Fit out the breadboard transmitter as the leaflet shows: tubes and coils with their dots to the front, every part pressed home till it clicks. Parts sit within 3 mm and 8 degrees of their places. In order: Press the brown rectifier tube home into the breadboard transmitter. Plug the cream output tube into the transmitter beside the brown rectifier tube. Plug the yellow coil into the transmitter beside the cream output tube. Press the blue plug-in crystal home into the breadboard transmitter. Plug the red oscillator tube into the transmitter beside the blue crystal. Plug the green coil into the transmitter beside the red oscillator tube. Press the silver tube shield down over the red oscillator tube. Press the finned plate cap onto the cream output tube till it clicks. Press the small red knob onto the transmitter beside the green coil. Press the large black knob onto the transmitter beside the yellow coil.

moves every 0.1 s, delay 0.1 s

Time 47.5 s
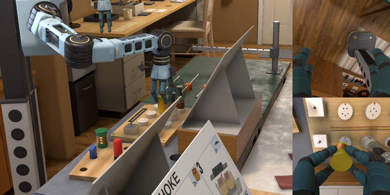C520 R508653666499600500540500591013t519485630i519514630m481515630r481485630e438595625 L445614823500600500504500400112t519566631i519434631m481434631r481566631e380575863

R501517502
hold
Rt499507497i500487494m500488495r500514494
Rt499505498i500490496m500491497r500511496
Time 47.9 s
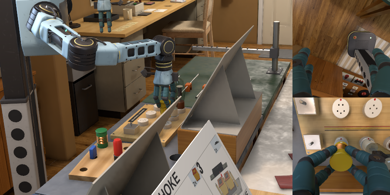C520 R508657667500600500540500592013t519485630i519514630m481515630r481484630e438597626 L444614823500600500504500400112t519566631i519434631m481434631r481566631e380575863

hold
Rt500506498
Rm500490496
hold
R498500498
hold
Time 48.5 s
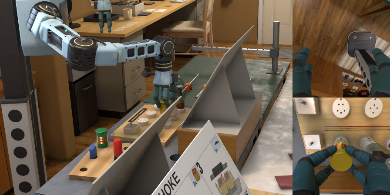C520 R508656666500600500540500592014t519485630i519515630m481515630r481484630e438597626 L444614823500600500504500400112t519566631i519434631m481434631r481566631e380575863

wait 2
R499503499500500501500
R499506499
R499508499
R499509498501500501500
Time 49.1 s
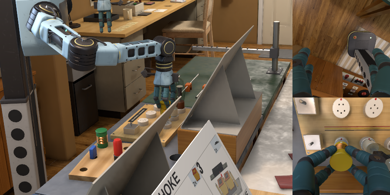C520 R508658666499600500540501592014t519485630i519515630m481515630r481484630e439597626 L444614823500600500504500400112t519566631i519434631m481434631r481566631e380575863

R499510498
R498510498
R498508499
R498505499
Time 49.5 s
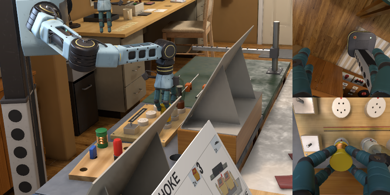C520 R508660666498600500540500592014t519485630i519515630m481515630r481484630e439598627 L444614823500600500504500400112t519566631i519434631m481434631r481566631e380575863

hold
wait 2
R498503499
R498506499
R498508499
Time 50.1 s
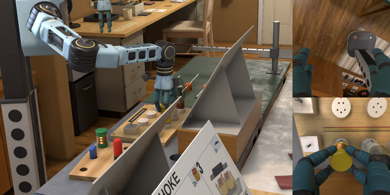C520 R508661666498600500540500592014t519485630i519515630m481515630r481484630e439599627 L444614823500600500504500400112t519566631i519434631m481434631r481566631e380575863

R498509499
R498509499
R498511498t499507498i500488496m500488496r500513495
R499513498t499508497i500486494m500487494r500515493
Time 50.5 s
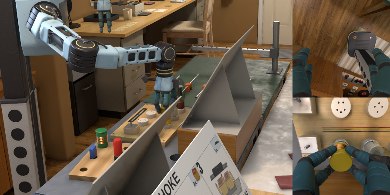C520 R508662667499600500540500592014t519485630i519515630m481515630r481484630e439599627 L444614823500600499504499400112t519566631i519434631m481434631r481566631e380575863

R499515498t499510497i500484494m500485494r500517493
Ri500483493r500516494
Rt500509497
Rm500485494
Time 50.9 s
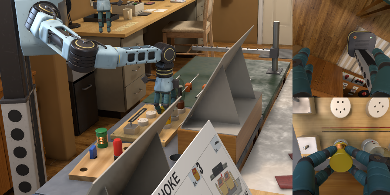C520 R508663667499600500540500592013t519485630i519514630m481515629r481485629e439599628 L444614823500600500503500400112t519566631i519434631m481434631r481566631e381575863

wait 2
R499508497
R498502497
R499499497
R499497498
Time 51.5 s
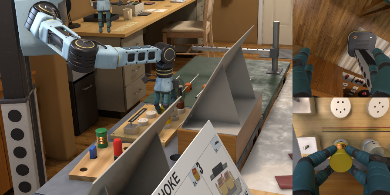C520 R508663667498600500540500592013t519485630i519514630m481514629r481485630e439599628 L444614823500600500503500400112t519566631i519434631m481434631r481566631e381576863

hold
hold
R499498498
hold
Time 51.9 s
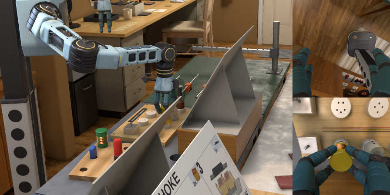C520 R508662667498600500540500592013t519485630i519515630m481515629r481485630e439599627 L444614823500600500504500400112t519566631i519434631m481434631r481566631e380576863

hold
R499500498t500505498i500491497m500492497r500508497
R499501498t500499500i500499500m500499500r500499500
Rt500498500i500502500m500502500r500498500
Rt500496500i500504500m500504500r500496500
R499500498t500491500i500511500m500510500r500491500
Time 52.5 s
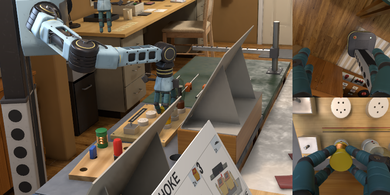C520 R508662667498600500540500592017t520483630i519516631m481516630r481483630e439599627 L444614823500600500504500400112t519566631i519434631m481434631r481566631e380575863

R499498498t499489501i500512500m500512501r500489501
R498492498i500511500m500508501r500492501
R497484498500499500500t499496501i500504500
R492473494500495500500r500499500
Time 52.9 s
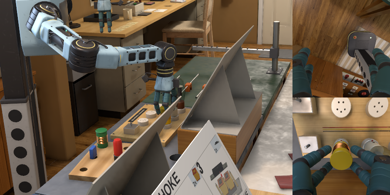C520 R508661666498600500540500592039t519473631i519528631m481526631r481473631e439598627 L445614823500600500504500400112t519566631i519434631m481434631r481566631e380575863

R485467488500489500500
R470469475500478500500i500499500
R455478464500467500500
R443490453501456500500
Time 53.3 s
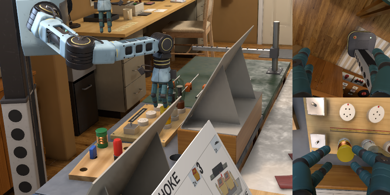C520 R503651662499600500526500597039t518472631i519528631m481527631r481473631e431593620 L445614823500600499504499400112t519566631i519434631m481434631r481566631e380575863

R435501448501450500500
R431508445501447501500
R430512445500446501500
R430514444500446501500
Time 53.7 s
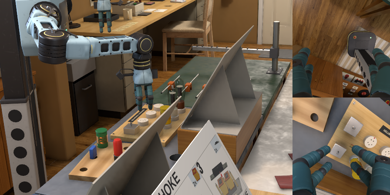C520 R484650646500600500472500596039t518472631i519527631m481527631r481473631e409582610 L444614823500600499504500400112t519566631i519434631m481434631r481566631e380575863

R430515445501447501500
R432516446501448500500e449467502
R435517448501450500500e455472506
R443519455500456500500
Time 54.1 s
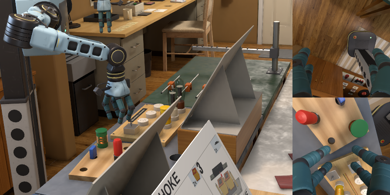C520 R462655629500600500424500564039t518472631i519527631m481527631r481473631e389569610 L444614823500600500503500400112t519566631i519434631m481434631r481566631e380576863

R453521463500464500500
R467522474500475501500
R480520483500484501500
R490514491
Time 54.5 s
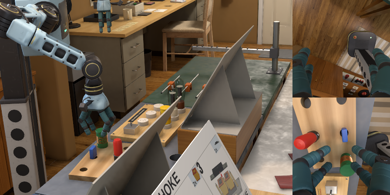C520 R448661618500600500405500531038t518472631i519527631m481527631r481473631e382564612 L444614823500600500503500400112t519566631i519434631m481434631r481566631e380575863

hold
R497504498
hold
hold
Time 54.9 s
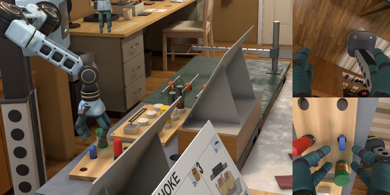C520 R446663617500600500404500526038t518472631i519527631m481527631r481473631e382564612 L444614823500600500503500400112t519566631i519434631m481434631r481566631e380575863

R499502499
hold
hold
R500502499
hold
R500502499
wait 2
